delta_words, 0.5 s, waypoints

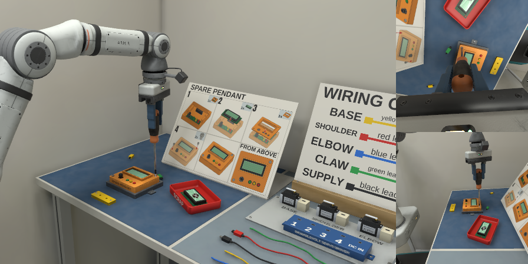R -117 361 1132, 0 100 0, -35 0 -94, 32. Camera 566, 1 32 95, 100 -2 0

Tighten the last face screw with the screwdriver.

R down 5 cw 49 close 10
